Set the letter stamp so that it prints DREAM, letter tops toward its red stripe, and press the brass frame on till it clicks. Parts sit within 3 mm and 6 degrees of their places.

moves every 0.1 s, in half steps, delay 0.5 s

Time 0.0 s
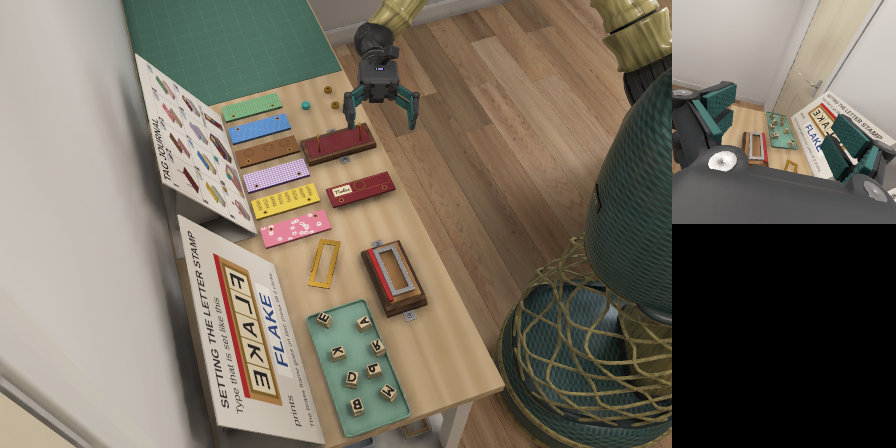C554 R511725475505507400401490495112e596658587

hold
Re501512511
Re503530528
R500500500e504542538
Re502546539
Re503546537
R501500497500500500460e501544533
R500502491502502499460e499530521
R500506482503504501460e495510503
R500516460506506499460
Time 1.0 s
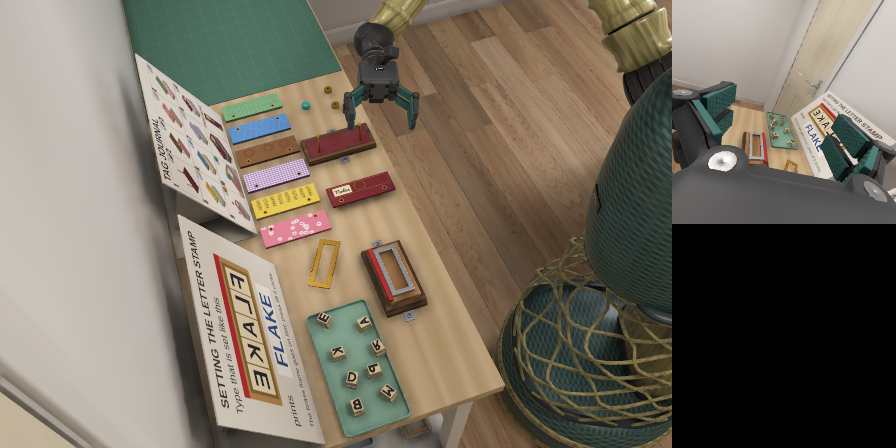C554 R511725475505507400401490495112e596664592

R498524436511510499478
R497532411515516499500
R496538396519520497500
R497542389522522495500
R498544386522524495500
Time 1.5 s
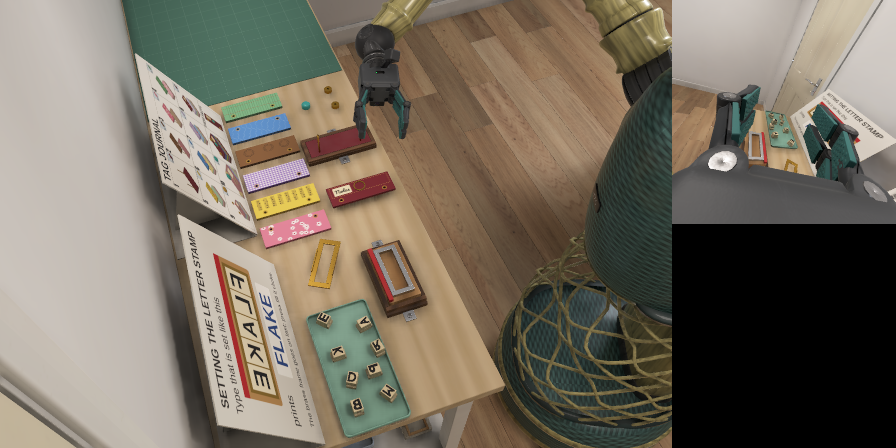C554 R511726472503508400401490496065e596673598

R498544386521524494500
R496546387521524494500
R496546387521522494500
R498544386520522492500
R498542386518524491500e405592445
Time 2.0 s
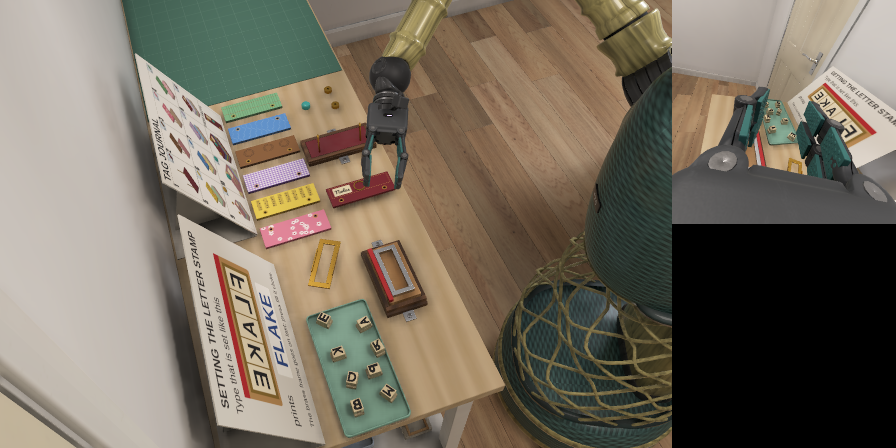C554 R510736445488525404401492511048e586667586

R497544389518524491500e410576425
R496542387518524491500e419548395
R497542385517522489500e430524376
R498544386517522489500e441510364
R497548389517522489500
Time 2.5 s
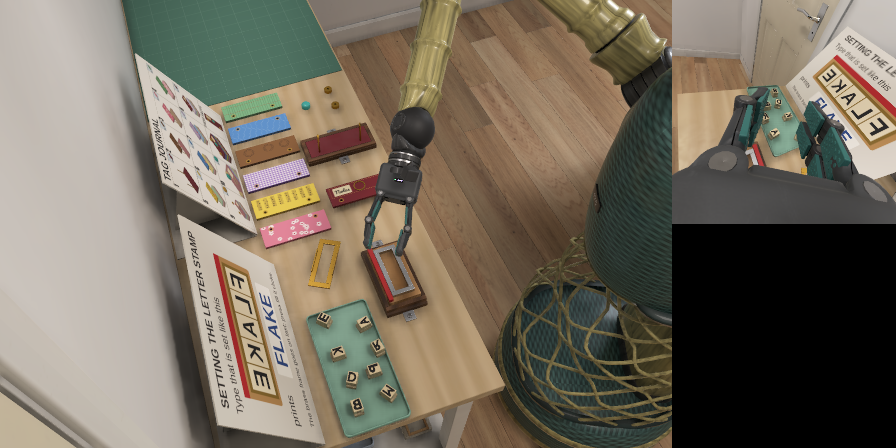C554 R509749414471544415405495530048e565676570

R498550391516522487500
R497552398514520488500
R498554418512516492500
R499554442508512494500
R501548466504508495500
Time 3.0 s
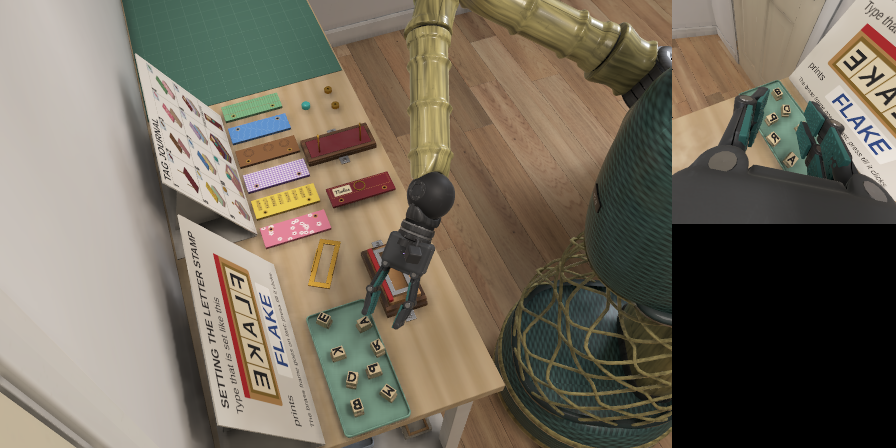C554 R508761383461561431412498548048e545686540

R499538480
R499526489500502500500
R502518495
R502508499
R500502500
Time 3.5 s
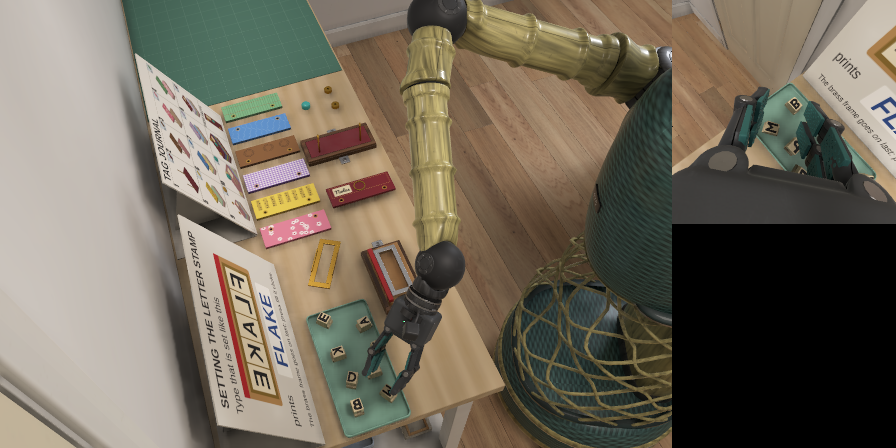C554 R508777361458572445421500561048e538690504

hold
hold
R500500500502500499487
R501504502
R502508504500502500500
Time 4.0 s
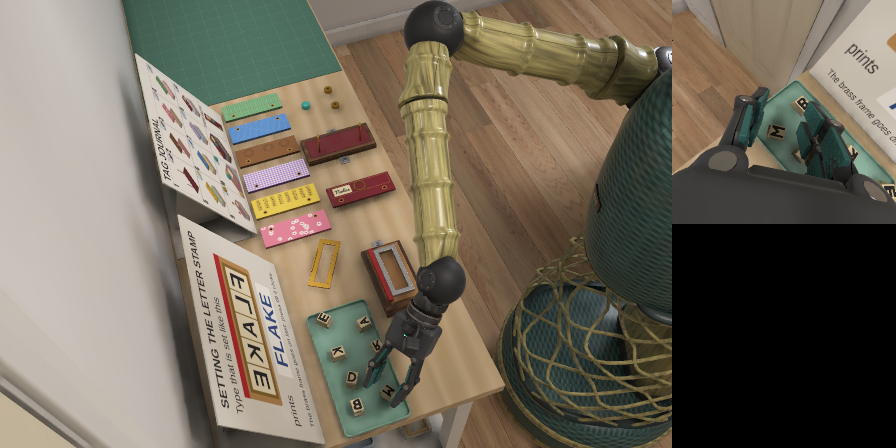C554 R508781359457572445421500562048e537693502

R501510502
R500510500
R500512500
R500512500
R500510500
R502510499
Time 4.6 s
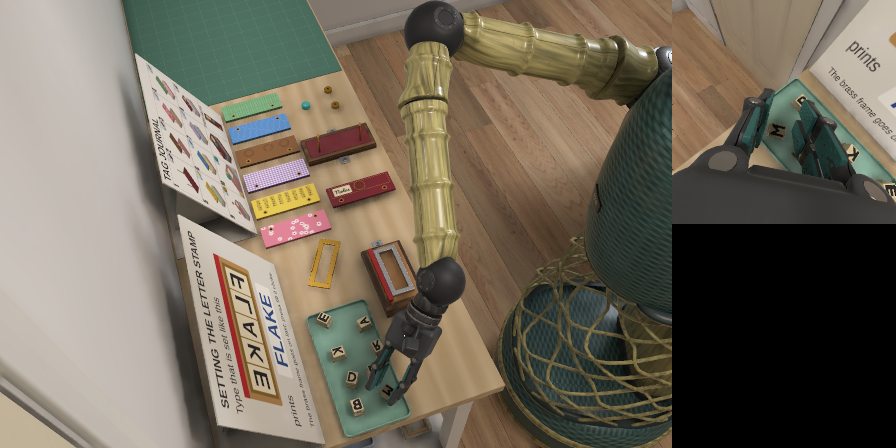C554 R508782359457573446422500562035e536693502

R502510499
R500510500
R500510500
R500510500
hold
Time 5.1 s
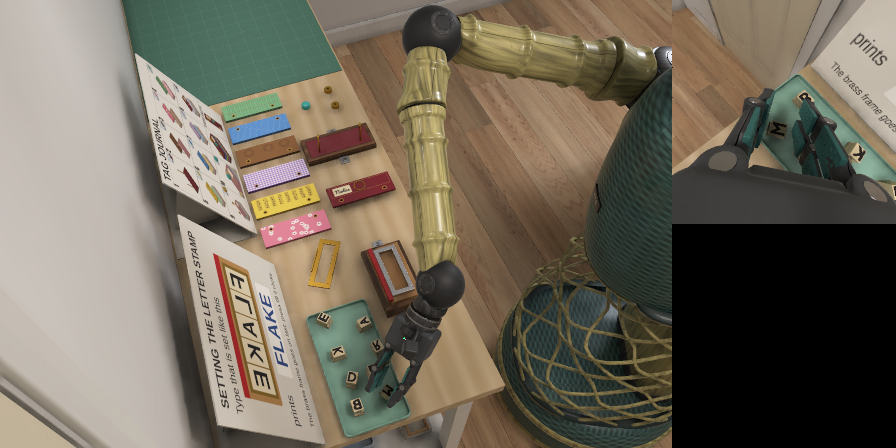C554 R508785360457573446422500562035e536696502

hold
hold
R502500499500500500478
hold
hold
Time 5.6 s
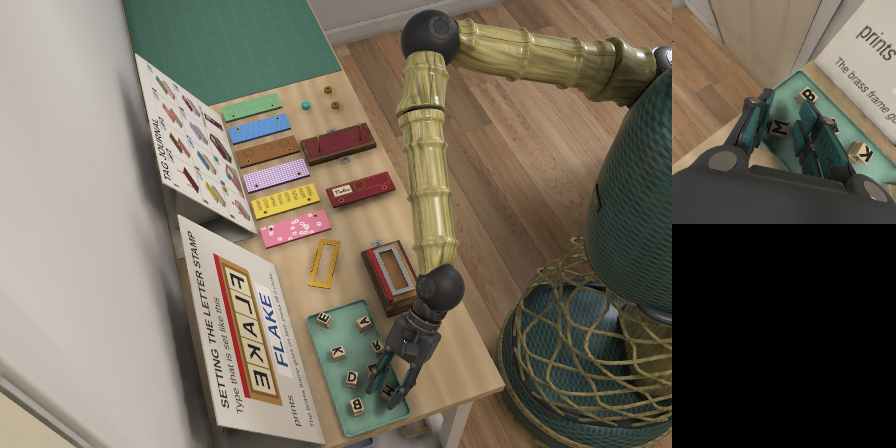C554 R508788360457573446422500562035e535698501

hold
hold
hold
R500490500
R500480500
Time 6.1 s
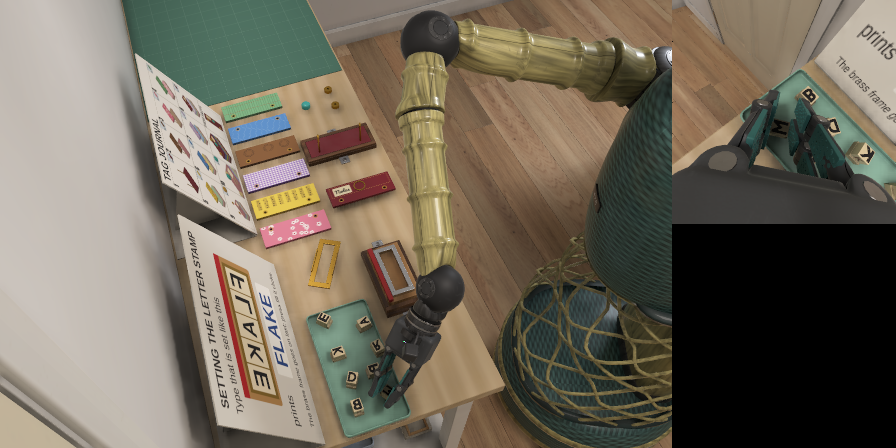C554 R508788360457573446422500562023e535698501

R501462502
R500448504500502500500
R502440521501518502500
R503442541504538503500
R504460552504552503500
R506482555504562503500
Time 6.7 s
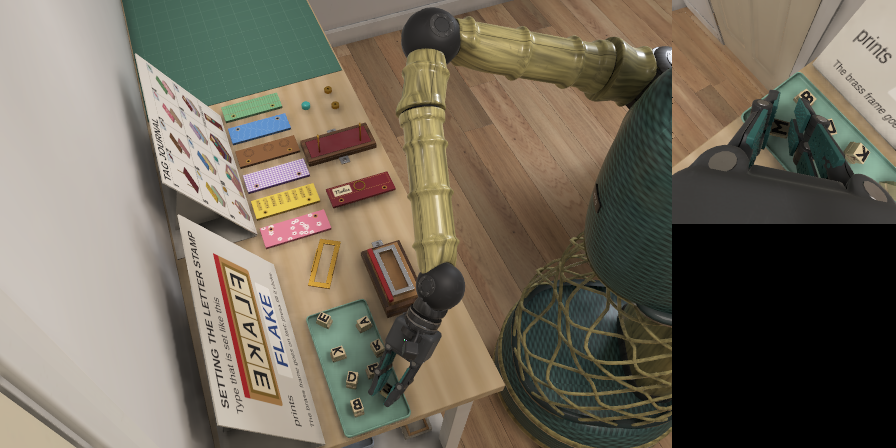C554 R508785360457573446422500562023e535696502

R507496557506566504500
R505498558508568503500
R508500559507568501500
R509500561507568501500
R509500561507568501500
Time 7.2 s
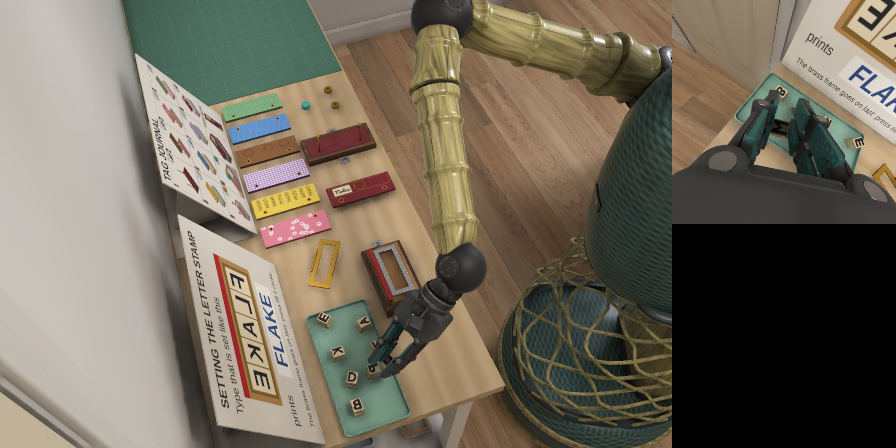C554 R509772369442573462444498583023e540685503

R508500559507568501500
R508500559506568499500
R509500561506568499500
R510500560507568496500
R509500558507566496500
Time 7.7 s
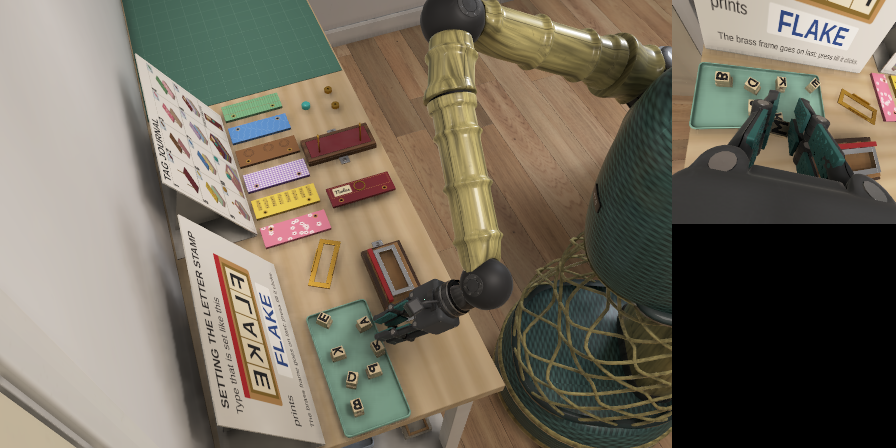C554 R511771386432573507503493600023e543679492

R510502555504564495500e507492483
R511502553504560495500e519472479
R510500546504554495500e524464477
R507502539503546496500e516476487
R505504536501536497500e504492503
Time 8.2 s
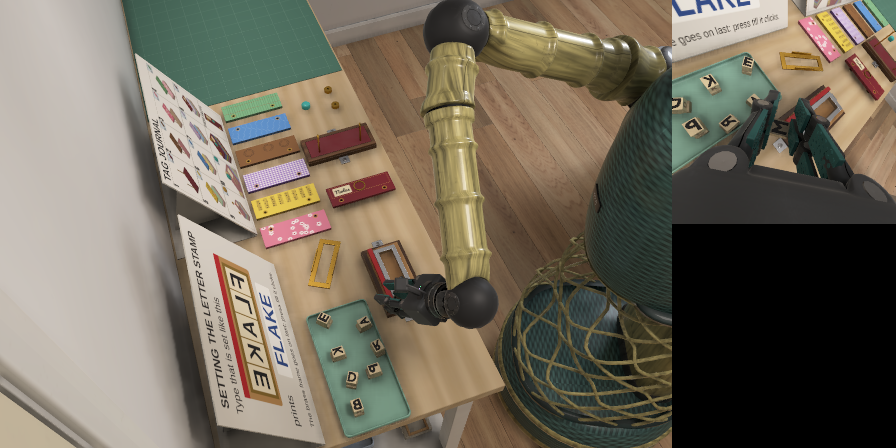C554 R513771402451572549561488578023e544680484

R505508531501528497500e504490503
R504510521500516500500e510484493
R502510508e512484487
R502506504e507492492
Re503498496
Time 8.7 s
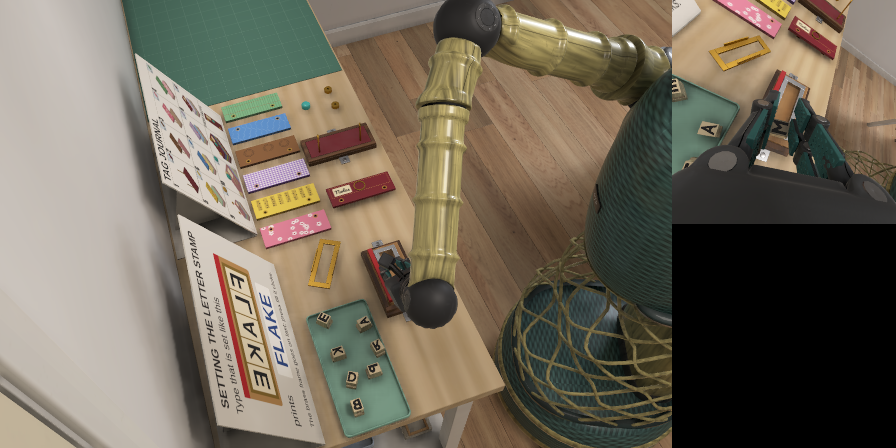C554 R515772415483571568590483540023e547674480

hold
hold
hold
R500502500
R500506500500502500500
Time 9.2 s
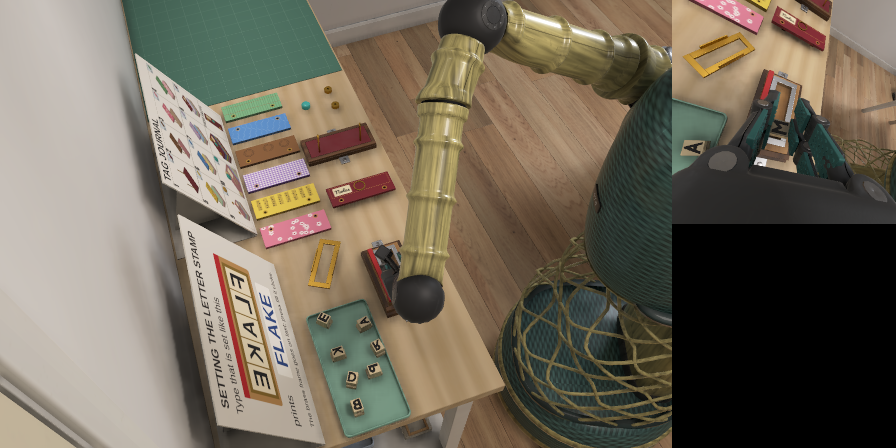C554 R516774419490571569594483531023e549671479

R500508500
R500510500
R500510500
R500510500
R500510500
R500510500
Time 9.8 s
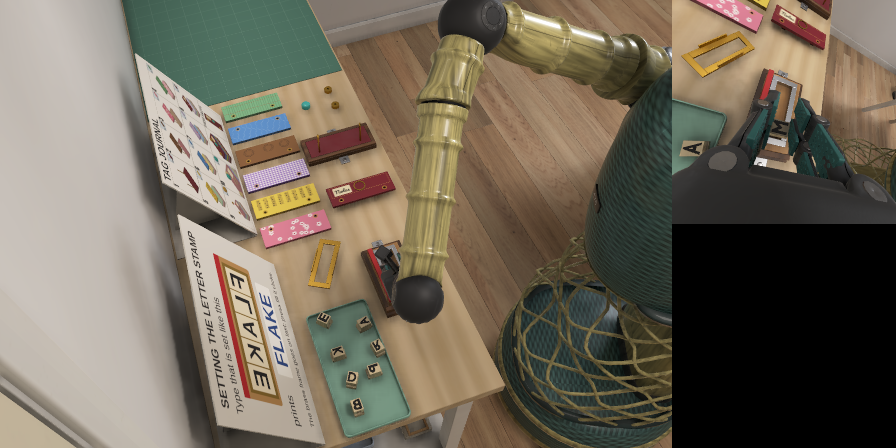C554 R516775419491572569594483530023e549672479

R500508500
R499504498
R499504498498500505500
R502504499497500511500
R504506500494500514500
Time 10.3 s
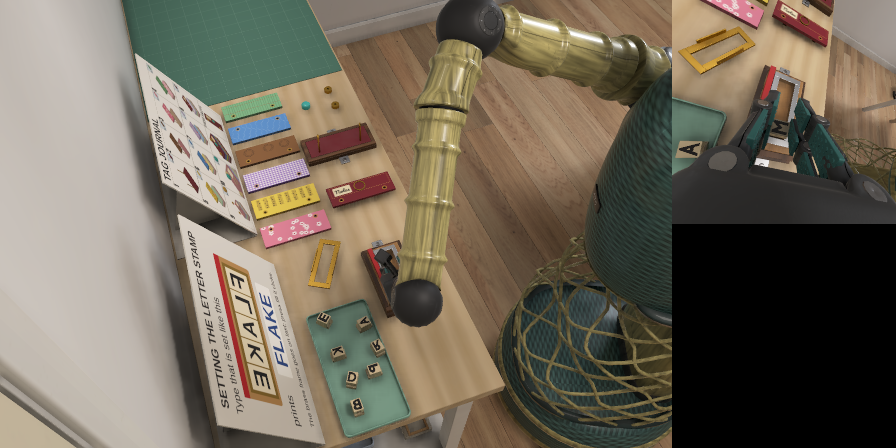C554 R516778419491571569594483530023e548673478

R506506499495500516500
R506508499495500516500
R506506499496500513500
hold
R502502499
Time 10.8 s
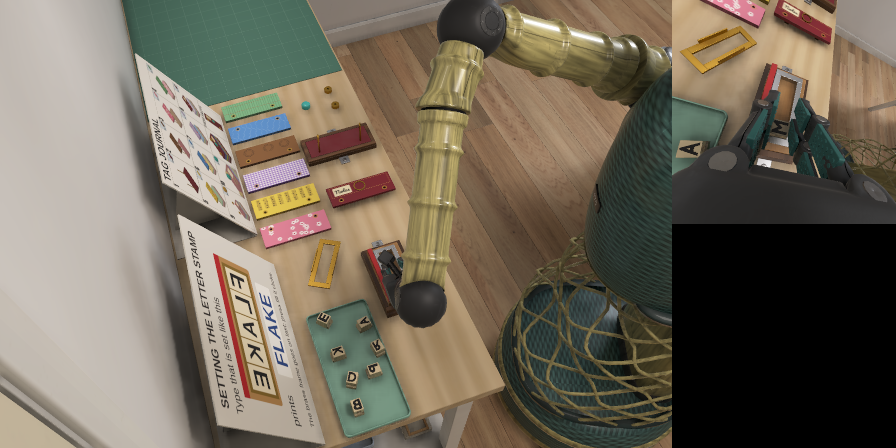C554 R516779419487572568595488530023e549673478

hold
R502502499498500501500
hold
hold
R500500500500500500500
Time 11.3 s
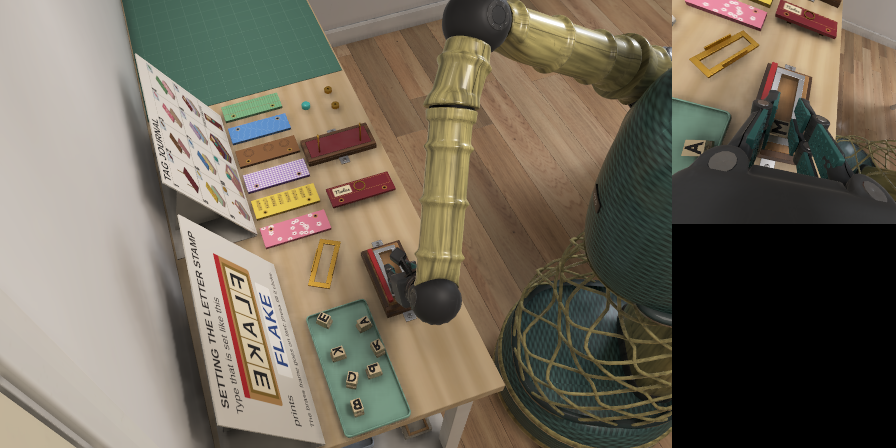C554 R518781419479572566595499531023e551670477

hold
hold
hold
R500500500500500500519
hold
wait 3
